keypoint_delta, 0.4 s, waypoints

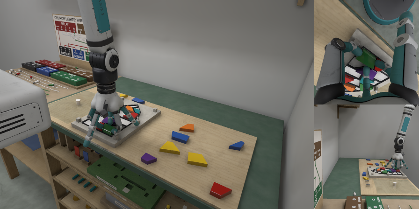R -151 395 585, 0 100 0, -69 0 72, 43, tips 0 -30 132, 102 -34 138, 18 24 132, -17 23 132, -98 -32 141. Base. Camera 438, 2 44 90, 100 -5 0

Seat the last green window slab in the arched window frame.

R501499499t500500501i500500500m500501500r499500500l499500500 B500500500
